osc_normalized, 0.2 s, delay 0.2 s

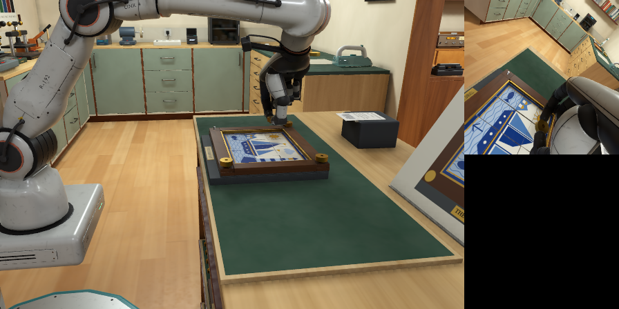R 648 24 86, 3 -1 -100, -3 100 -1, 9, tips 24 44 154, 26 85 156, 9 64 90, -14 60 80, -31 59 73. Base. Camera 427 -855 346, 12 93 -36, 99 -13 1

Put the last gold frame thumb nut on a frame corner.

[-0.225, 0.219, -0.028, 0.003, 0.001, 0.229, 1.00, 0.009, -0.003, 0.002, 0.000, 0.000, 0.000, 0.000, 0.004, -0.008, -0.001, 0.006, -0.004, 0.000, 0.000, 0.000, 0.000, 0.000, 0.000]
